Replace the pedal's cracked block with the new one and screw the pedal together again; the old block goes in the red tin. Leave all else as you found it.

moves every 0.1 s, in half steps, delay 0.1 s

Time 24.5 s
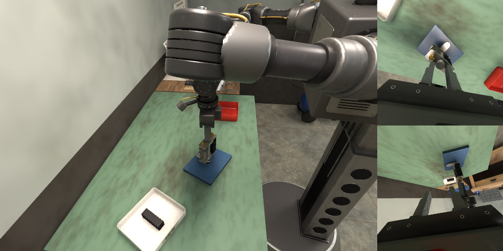C538 R520605439454564439580500440045e575555540 L511623385500600500522500597028e503527331

L500500500500616500500
L500500500500616500500
L500500500500616500500e502490502
L500500500500616500500
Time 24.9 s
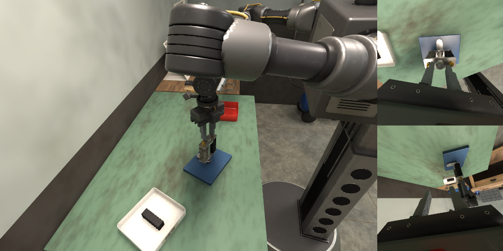C538 R520605439454564439580500440045e575555540 L511623385500600500586500551028e503526331

L500498500500614500500
L500498500500616500500
L500500500500616500500e502490502
L500500500500616500500
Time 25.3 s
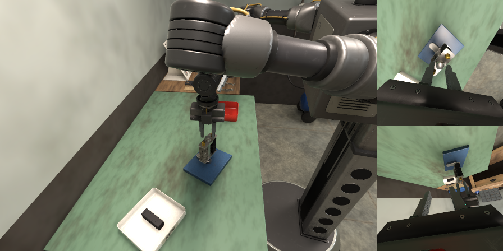C538 R520605439454564439580500440045e575555540 L511623385500600500596500472028e504525332

L500500500500616500500
L500500500500616500500
L500500498500616500500e502492500
L500502498500608500500
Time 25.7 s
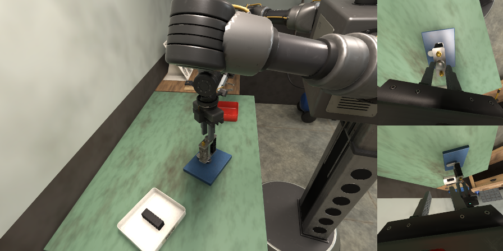C538 R520605439454564439580500440045e575555540 L511623385500600500546500411028e504523332

L500508500500572500500
L502516502
L500514500
hold
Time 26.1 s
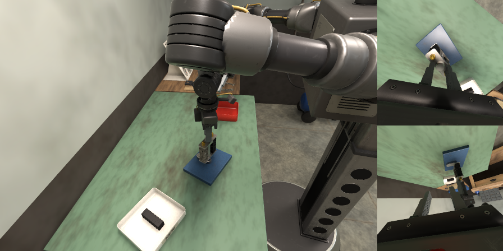C538 R520605439454564439580500440045e575555540 L511625385500600500506500400028e504524333

L500500500500500500500
hold
hold
L500500500500500500472
hold
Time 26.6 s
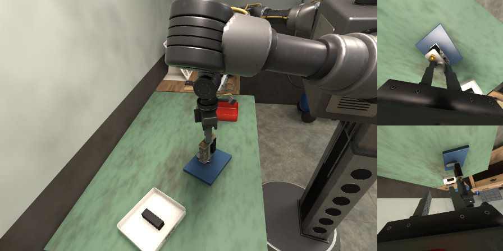C538 R520605439454564439580500440045e575555540 L511625385500600500506500400028e504524333

hold
hold
hold
hold
L500500500500476500500
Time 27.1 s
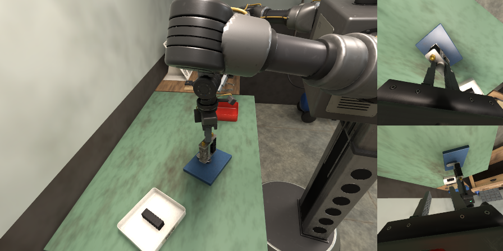C538 R520605439454564439580500440045e575555540 L511625385500600500506500400022e504524333

L500500500500432500500e500500500
L500500500500398500500
L500500500500386500500
L500500500500384500500
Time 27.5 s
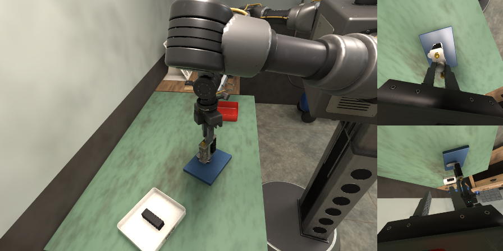C538 R520605439454564439580500440045e575555540 L511625385500600500552500415022e504525333

L500500500500384500500e498504498
L500500500500384500500
L500500500500382500500
L500500500500384500500e499504496
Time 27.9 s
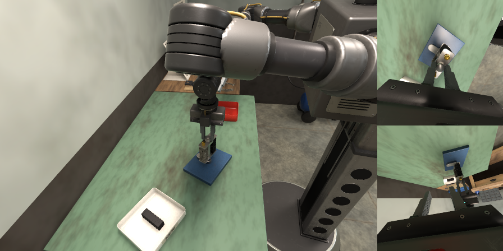C538 R520605439454564439580500440045e575555539 L511625385500600500598500480022e503526332

L500500500500386500500
L500500500500384500500
L500500500500384500500e499504496
L500500500500384500500
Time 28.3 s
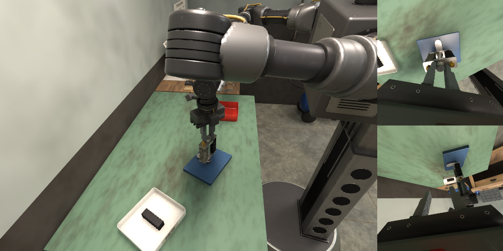C538 R520605439454564439580500440045e575555539 L511625385500600500582500558022e503528332

L500500500500386500500
L500500500500384500500
L500500500500382500500e500504500
L500500500500384500500
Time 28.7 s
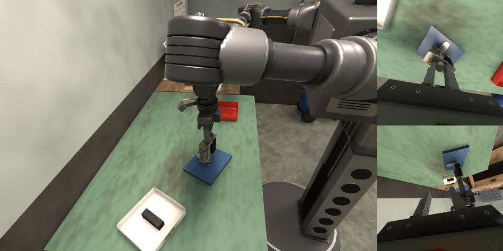C538 R520605439454564439580500440045e575555540 L511625385500600500515500599022e503529331

L500500500500384500500
L500500500500384500500
L500500500500384500500e500502500
L500500500500384500500
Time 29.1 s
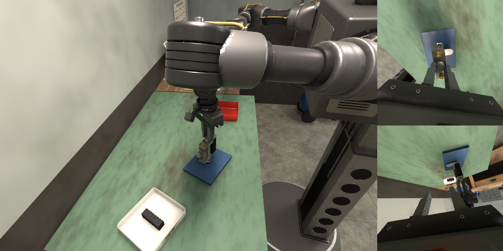C538 R520605439454564439580500440045e575555540 L511625385500600500438500578022e502530330

L500500500500384500500
L500498500500384500500
L500498500500384500500e500502500
L500498500500408500500
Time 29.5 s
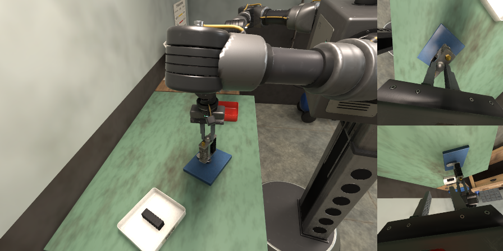C538 R520605439454564439580500440045e575555540 L511625385500600500400500509022e502532330

L500500500500452500500
hold
hold
hold
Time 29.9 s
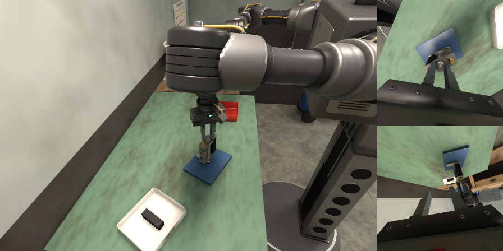C538 R520605439454564439580500440045e575555540 L511625385500600500403500477022e502532330

L500500500500500500510
L500500500500500500506
hold
hold
L502494500
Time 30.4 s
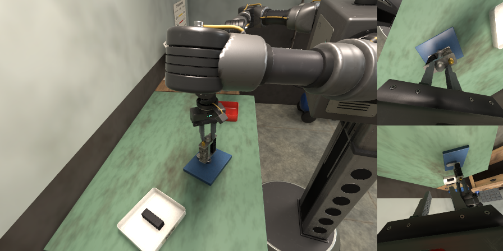C538 R520605439454564439580500440045e575555540 L511625385500600500403500477028e502532330

L502486500
L500484500500524500500
L500492500500568500500
L500498500500602500500e502490502
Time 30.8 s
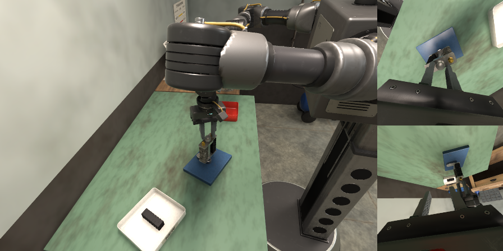C538 R520605439454564439580500440045e575555540 L511623385500600500402500482028e503530330

L500500500500614500500
L500498500500616502500
L502500500500616500500
L500500500500616500500e502492502
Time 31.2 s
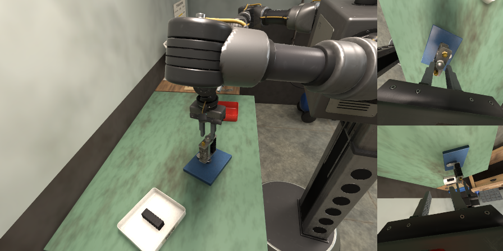C538 R520605439454564439580500440045e575555540 L511623385500600500416500554028e503529330

L500500500500616500500
L500500500500616500500
L500500500500616500500e501492504
L500500500500616500500
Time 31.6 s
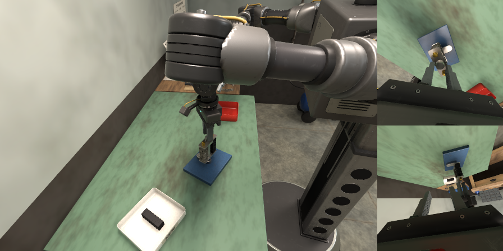C538 R520605439454564439580500440045e575555540 L511623385500600500482500598028e503528330

L500498500500616502500
L500500500500614500500
L500500500500614500500e502492502
L500500500500616500500
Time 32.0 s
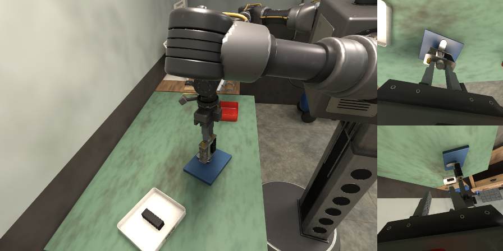C538 R520605439454564439580500440045e575555540 L511623385500600500559500581028e503527331

L500498498500616500500
L502500500500616500500e502492502
L500500500500616500500
L500500500500616500500
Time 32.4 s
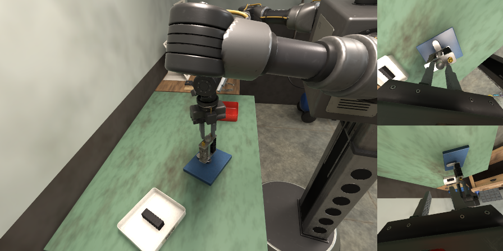C538 R520605439454564439580500440045e575555540 L511623385500600500599500513028e504525331

L500500498500616500500
L500500500500616500500e502492502
L500500500500616500500
L500498500500616500500
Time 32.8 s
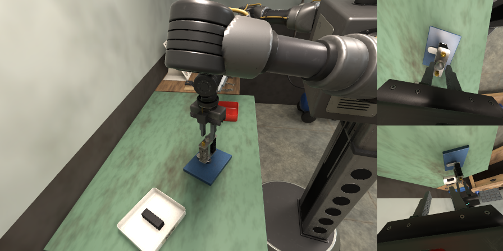C538 R520605439454564439580500440045e575555540 L511623385500600500577500436028e504524332

L502500500500616500500e502492502
L500504500500592500500
L500514500500548500500
L500516500
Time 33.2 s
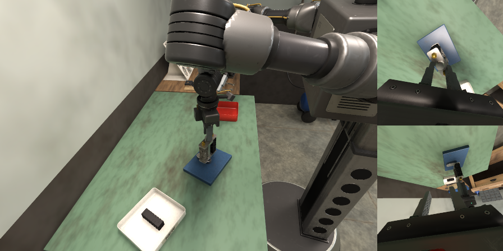C538 R520605439454564439580500440045e575555540 L511623385500600500512500401028e504523332

hold
L500502500
hold
hold
L500500500500500500472
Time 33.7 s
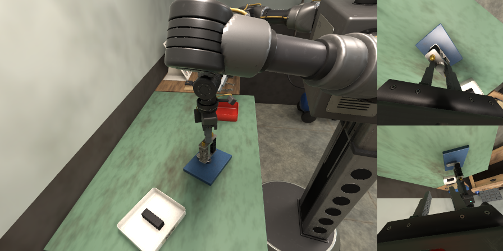C538 R520605439454564439580500440045e575555540 L511625385500600501506501400028e504524333

L500500500
hold
hold
L500500500500474500500
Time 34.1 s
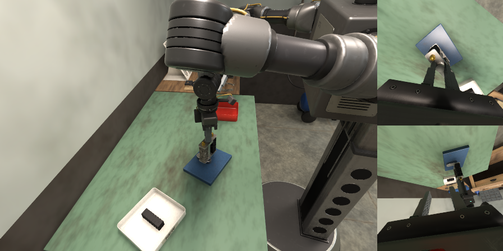C538 R520605439454564439580500440045e575555540 L511625385500600501506501400022e504524333

L500498500500430500500
L500498500500396500500
L500498500500382500500e500502500
L500498500500382500500
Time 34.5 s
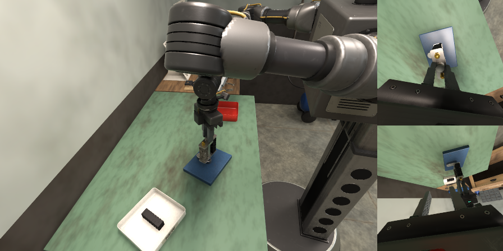C538 R520605439454564439580500440045e575555540 L511625385500600500554500416021e503526332

L500498500500380500500
L500498500500380500500
L500498500500380500500e500500500
L500498498500380500500
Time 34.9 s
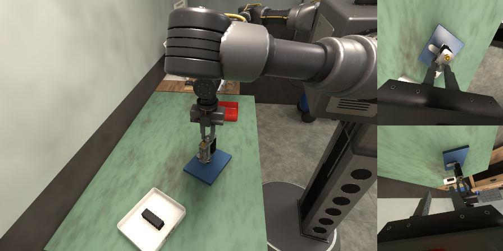C538 R520605439454564439580500440045e575555540 L511625385500600500599500484021e503527332

L500498498500380500500
L502498498500380500500
L502498498500382500500e499504496
L502498500500382500500
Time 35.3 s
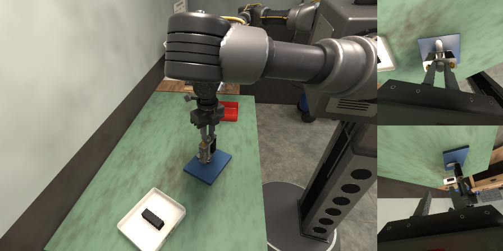C538 R520605439454564439580500440045e575555540 L511625385500600500578500563021e503528331

L502498500500380500500
L502498500500380500500e499504496
L502498500500380500500
L502498500500380500500
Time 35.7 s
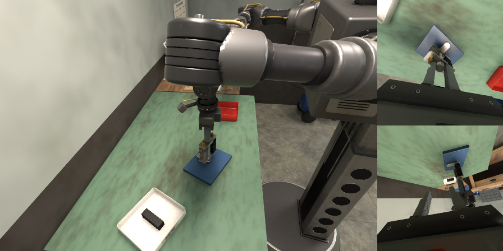C538 R520605439454564439580500440045e575555540 L511625385500600500505500600021e503529331

L502498500500382500500e500500500
L502498500500380500500
L502498500500380500500
L502498500500380500500
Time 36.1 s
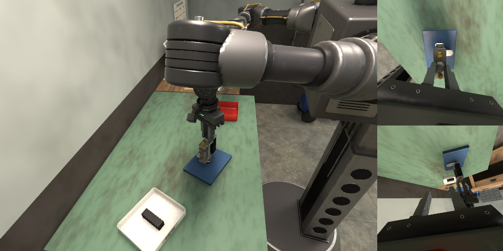C538 R520605439454564439580500440045e575555539 L511625385500600500429500571021e502530331

L502498500500382500500e498504498
L502498500500380500500
L500498500500380500500
L500498500502404500500e501502496
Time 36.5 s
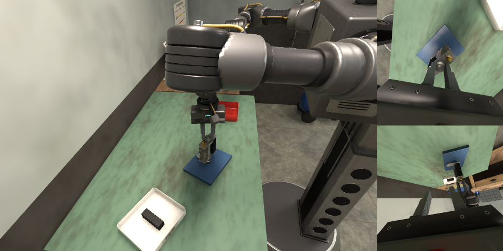C538 R520605439454564439580500440045e575555539 L511625385500600500400500495021e502532330

L500496500502450500500
hold
L502496500
hold
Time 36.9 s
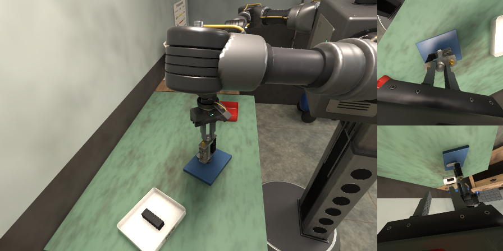C538 R520605439454564439580500440045e575555540 L511624385499600500407500464021e502532330

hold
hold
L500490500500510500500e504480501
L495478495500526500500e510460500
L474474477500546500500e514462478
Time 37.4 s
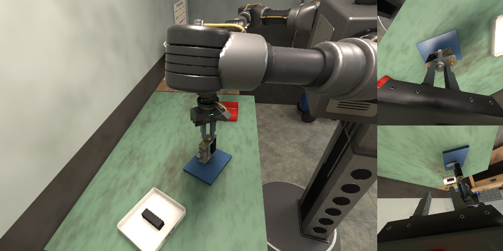C538 R520605439454564439580500440045e575555540 L511624385500600500406500466021e503530330

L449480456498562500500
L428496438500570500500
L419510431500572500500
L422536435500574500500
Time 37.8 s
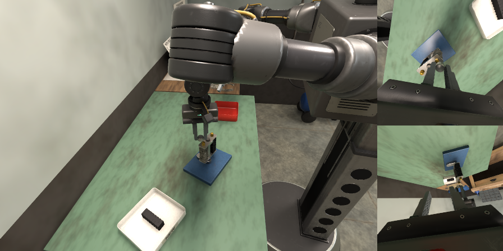C538 R520605439454564438580500440045e575555540 L502620378500600500400500505022e505525322

L433558445500574502500
L441580453500576502500
L450592459500574502500
L463602467500574502500
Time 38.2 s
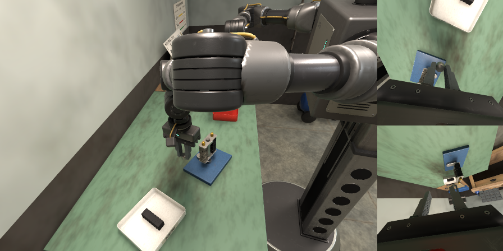C538 R520605439454564439580500440045e575555540 L488630366500600501416500554021e506533315

L475608479500574502500e490570510
L489606492500568502500e490578510
L498596498500560502500e492574513
L502564502500538502500e496548511
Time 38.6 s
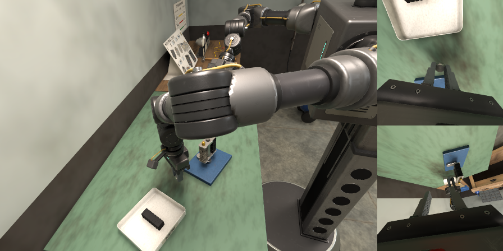C538 R520605439454564439580500440045e575556540 L482651361501600500452500588021e504546316

L502538502
hold
hold
hold
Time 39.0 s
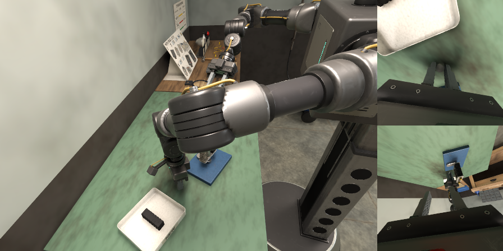C538 R520605439454564439580500440045e575555539 L482661361500600500467500594021e503553317

L502502500500500500510
L502502500500500500509
hold
hold
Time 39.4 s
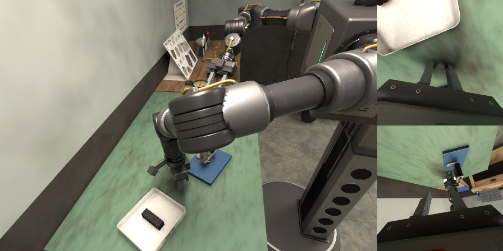C538 R520605439454564439580500440045e575555539 L482661361500600500467500594031e503553317

L500498502500504500500
L500488502500520500500e503500492
L500474500500542500490e504494487
L500450498500570500500e502468486
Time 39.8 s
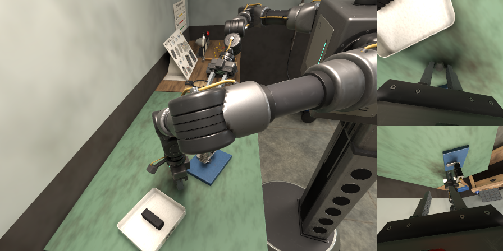C538 R520605439454564438580500440045e575555540 L482659361500600500476500597024e503553317

L502428500500590500500e503444492
L504412503500602500500e505426493
L511410508500604498500e507426497
L518410515498602500500
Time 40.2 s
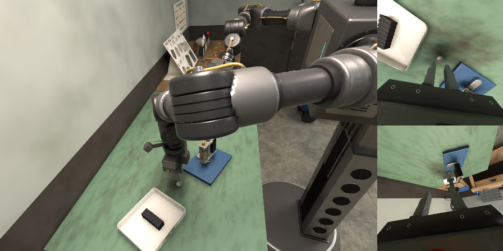C538 R520605439454564439580500440045e575555540 L482645362499600500538500593020e504544315

L524412523498604500500
L532416528500604500500
L537418533500604498500
L542426538500604498500e511436520
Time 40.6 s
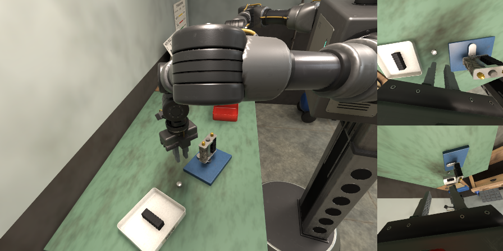C538 R520605439454564438580500440045e575555540 L488627366499600500590500544020e506530315

L547438543498604500500e509440532
L554456548498604500500e505452540
L561474556500604500500e500466547
L568488561500604498500
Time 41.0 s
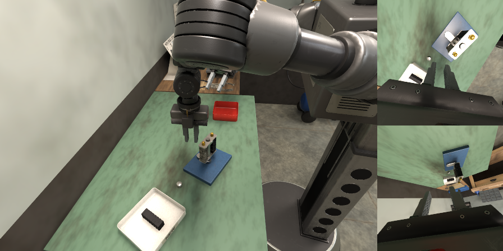C538 R520605439454564439580500440045e575555539 L498616375499600500596501473020e508518321

L570496563500602498500
L566504561500596500500
L559506555500584500500
L538512535500554500500
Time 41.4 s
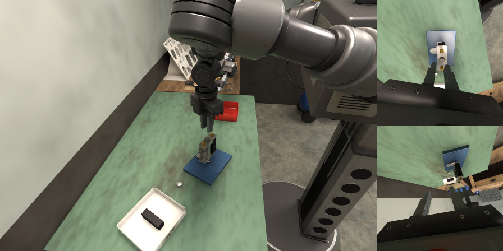C538 R520605439454564439580500440045e575555539 L511615387499600500556500417020e507515333

L518518515500526498500
L504514503
hold
hold
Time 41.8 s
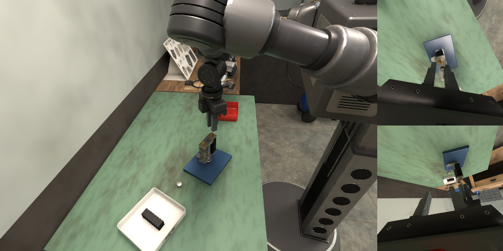C538 R520605439454564439580500440045e575555540 L515618391500600500540500408020e506516339

L502500500
hold
hold
hold
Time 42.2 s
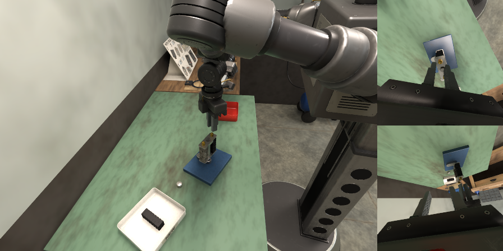C538 R520605439454564438580500440045e575555539 L515618391500600500541500409020e506516339

L500510500e501500506
L500522500
L500534500
L500538500
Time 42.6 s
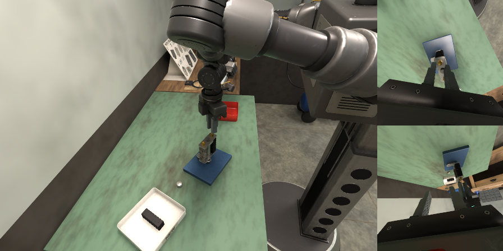C538 R520605439454564439580500440045e575555540 L515621391500600500541500409020e505517340

L500532498
L500520498500500500480
L500508500
hold
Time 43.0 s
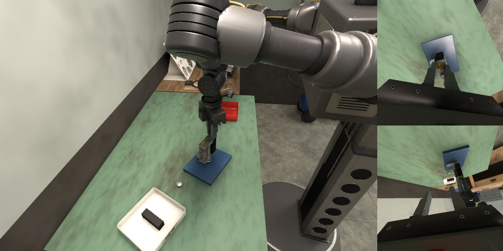C538 R520605439454564439580500440045e575555540 L515627391500600500541500409020e504522341

hold
hold
hold
L502500500500492502500
L502500500500450502500
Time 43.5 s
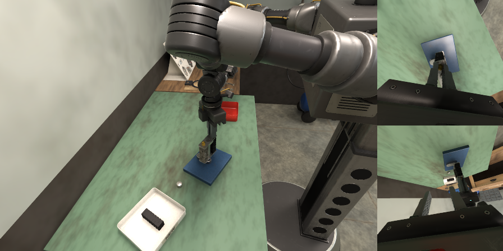C538 R520605439454564439580500440045e575555539 L515627391500600500541500409011e504522341

L502500500500406500500
L502500500500382500500e497506495
L500500500500378500500
L500500500502376500500e499504496
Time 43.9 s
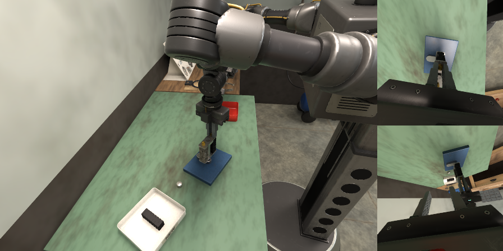C538 R520605439454564439580500440045e575555539 L515627391500600500581500442011e503523341

L500500500502374500500
L500500500502374500500
L500500500500376500500e498506498
L500500500500376500500
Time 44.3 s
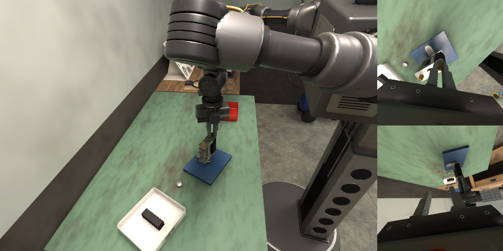C538 R520605439454564439580500440045e575555540 L515627391500600500597500525011e503525340

L500500500500374500500
L500500500500376500500e499506496
L498500500500376500500
L498500500500376500500
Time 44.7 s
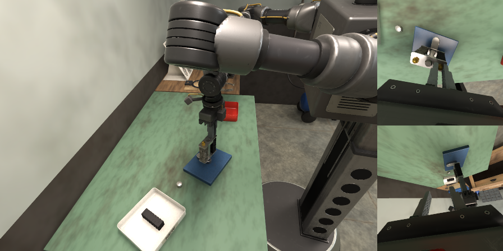C538 R520605439454564439580500440045e575555540 L515627391500600500544500590011e502526340

L498500500500374500500e498506498
L498500500500376500500
L498500500500376500500
L498500500500376500500e500506500
